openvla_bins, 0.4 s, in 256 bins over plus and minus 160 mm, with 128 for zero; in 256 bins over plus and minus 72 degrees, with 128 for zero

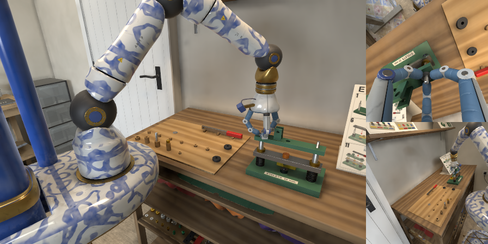R 263 45 725, 6 92 38, 12 -38 92, 17, tips 0 -18 132, 14 7 132, -14 8 132. Base. Camera 464, -6 -92 -38

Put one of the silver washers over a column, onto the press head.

128 128 128 128 128 128 41 128 124 129 132 130 129 123 130 130 128 128 128
